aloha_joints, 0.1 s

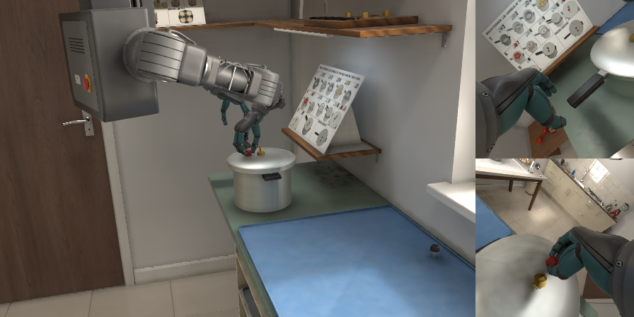R joints 69 -5 -88 48 103 -98 -121, 460 66 203, 1 0 -100, -99 10 -1, 18, tips 15 32 123, 24 65 125, 6 64 125, -10 40 63. L joints 46 66 -59 99 72 -46 0, 565 324 245, 1 0 -100, -87 49 -1, 60, tips 15 -9 124, 21 -84 125, 4 -84 125, -12 -85 122. Torso joints 564. Base. Camera -391 -1279 687, 49 82 -31, 85 -53 -6
[0.804, 1.154, -1.024, 1.734, 1.254, -0.797, -0.001, 0.63, 0.015, -0.009, 0.124, 0.021, -0.084, 0.125, 0.004, -0.084, 0.125, -0.012, -0.085, 0.122, 1.206, -0.084, -1.530, 0.839, 1.798, -1.718, -2.105, 0.18, 0.015, 0.032, 0.123, 0.024, 0.065, 0.125, 0.006, 0.064, 0.125, -0.010, 0.040, 0.063, 0.564, 0.000, 0.000, 0.000]

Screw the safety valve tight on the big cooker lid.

[0.804, 1.154, -1.024, 1.733, 1.254, -0.798, -0.002, 0.63, 0.015, -0.009, 0.124, 0.021, -0.085, 0.125, 0.004, -0.084, 0.125, -0.012, -0.085, 0.121, 1.153, 0.090, -1.453, 1.061, 1.811, -1.485, -1.676, 0.03, 0.017, 0.047, 0.118, 0.022, 0.054, 0.122, 0.006, 0.055, 0.121, -0.010, 0.040, 0.060, 0.564, 0.000, 0.000, 0.000]
